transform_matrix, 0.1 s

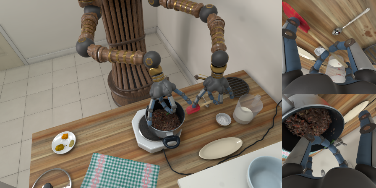R 982 -17 199, 59 11 -80, 79 16 60, 1, tips 0 -10 162, 121 0 175, 0 11 162, -121 0 174. L 934 282 88, 23 -2 -97, -97 7 -23, 5, tips 0 12 162, 120 -1 175, 0 -12 162, -117 0 176. Camera 1453 -259 1004, -62 13 -78, 30 95 -8
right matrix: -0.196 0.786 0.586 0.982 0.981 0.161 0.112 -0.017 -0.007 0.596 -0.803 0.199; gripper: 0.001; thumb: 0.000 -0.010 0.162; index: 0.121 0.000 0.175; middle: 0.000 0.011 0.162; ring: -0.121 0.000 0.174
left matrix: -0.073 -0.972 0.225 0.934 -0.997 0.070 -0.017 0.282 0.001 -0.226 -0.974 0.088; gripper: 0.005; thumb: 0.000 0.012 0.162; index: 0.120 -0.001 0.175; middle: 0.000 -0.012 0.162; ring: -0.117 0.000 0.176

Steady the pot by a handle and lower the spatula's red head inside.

right matrix: -0.195 0.786 0.587 0.982 0.981 0.160 0.112 -0.017 -0.006 0.597 -0.802 0.199; gripper: 0.000; thumb: 0.000 -0.008 0.160; middle: 0.000 0.007 0.160; ring: -0.121 0.000 0.175
left matrix: -0.072 -0.972 0.224 0.934 -0.997 0.069 -0.018 0.281 0.002 -0.225 -0.974 0.089; gripper: 0.000; thumb: 0.000 0.006 0.157; index: 0.116 0.000 0.176; middle: 0.000 -0.003 0.154; ring: -0.115 0.000 0.177
